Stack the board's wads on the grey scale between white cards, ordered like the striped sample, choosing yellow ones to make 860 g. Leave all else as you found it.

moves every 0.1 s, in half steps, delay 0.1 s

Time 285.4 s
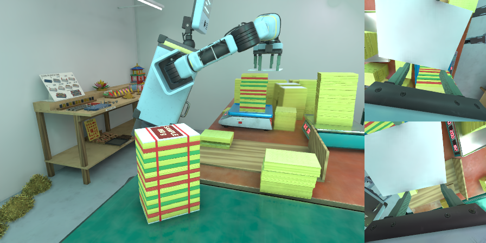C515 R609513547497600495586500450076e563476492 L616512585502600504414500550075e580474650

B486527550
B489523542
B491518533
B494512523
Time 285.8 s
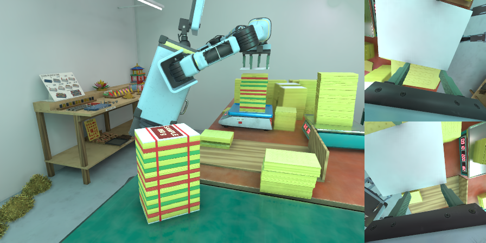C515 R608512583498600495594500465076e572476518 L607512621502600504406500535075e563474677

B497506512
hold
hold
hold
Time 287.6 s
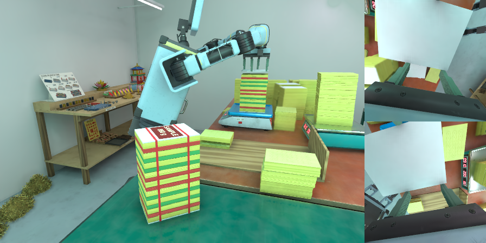C515 R617518606498600495595500467076e576479546 L616518645501600504406500533075e558478691

R502526514 L500526498
R498512504 L500514498
R496504496 L502504502
R496502492 L504500506
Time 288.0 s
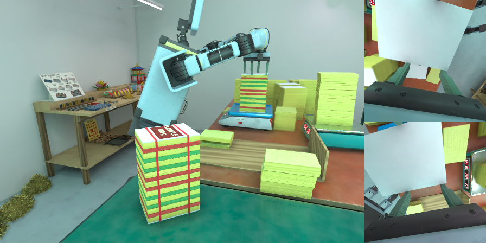C515 R618523608498600496594500467076e577482547 L617522646501600504406500534075e558481693

R498496486502500500497 L506498510498498500500
R504478480500496500500 L504480502498494500500
R513464470500490500495 L502464490500490500494
R525466449502482500500 L507466466500484500500
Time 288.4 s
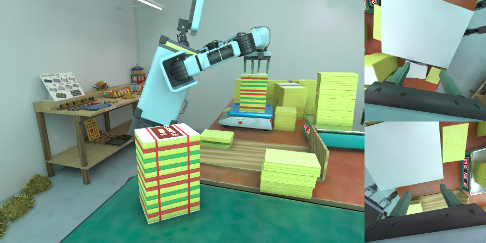C515 R618520604499600497595500469069e577481544 L618519647501600503405500531075e558481693

R536478427500480500496 L513480448500478500491
R542490417500480500500 L517490438500480500500
R540496417500480500497 L519496436498482500497
R540502417500482500500 L517502436498482500500
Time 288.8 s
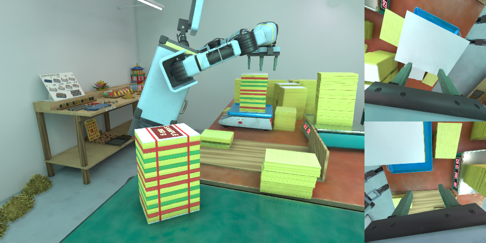C515 R626515588499600497599500484062e576480536 L620515636500600503401500517062e560479682

R540502419500484500500 L517504434500484500500
R538504421500488500500 L517506434500486500500
R531504431500490500500 L517506440500488500500
R519504458500494500500 L511504464
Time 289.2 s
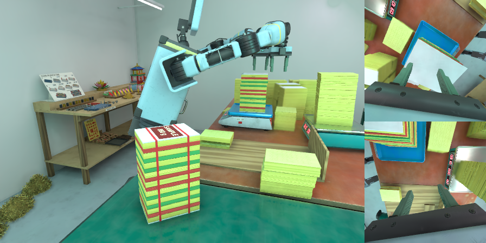C515 R634516571500600498600500495062e576482528 L624516621500600502400500505062e563480665

R506502488500498500497 L502500490500500498497
hold
hold
R500500500 L502500498
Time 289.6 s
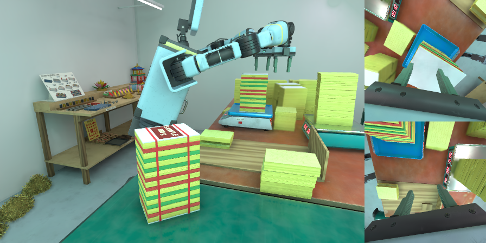C515 R635517568499600498600501497059e576483525 L625516619500600502400500504059e563481658

hold
hold
hold
hold
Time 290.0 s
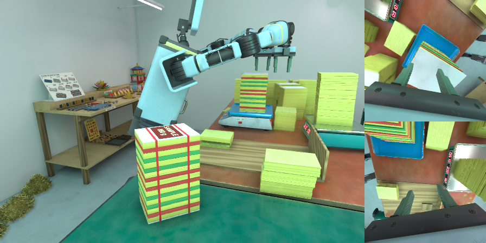C515 R635517567499600498600500497059e576483525 L625516618500600502400500504059e563481658

B500499498
B499497492
B499493484
L498500498 B498489476
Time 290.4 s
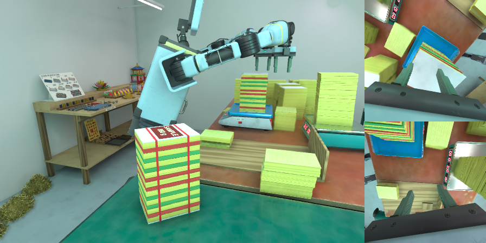C515 R635517564499600498600501495059e575482524 L625516615500600502400500505059e563481657

B497486468
B496483459
B495480452
B495477446
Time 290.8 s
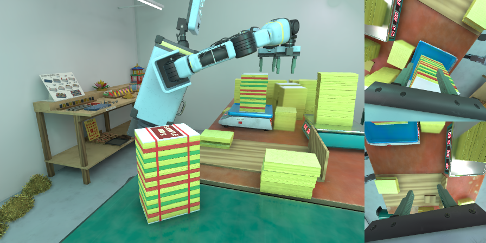C515 R629517541499600498599500484059e566482509 L625516593500600502401500516059e567481643

B494474440
B493472435
B492471430
B492469425
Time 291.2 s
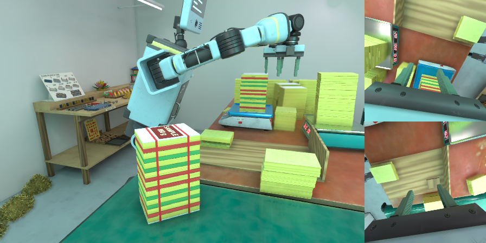C515 R613517501499600498594501466059e546483483 L619517553501600502406500534059e571481615

B492468423
B491467421
B491466420
B491466419
